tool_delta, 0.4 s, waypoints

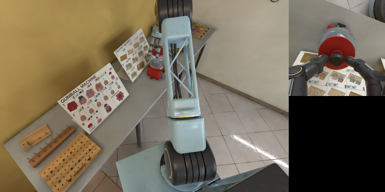R 107 643 958, 0 100 -1, -36 -1 -93, 38, tips 0 -31 176, 30 124 157, 0 30 178, -30 124 157. Base. Camera 919, 0 80 60, 100 0 0

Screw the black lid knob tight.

R501500500500500501493t500505500i500500500m500496500r500500500 B500500500
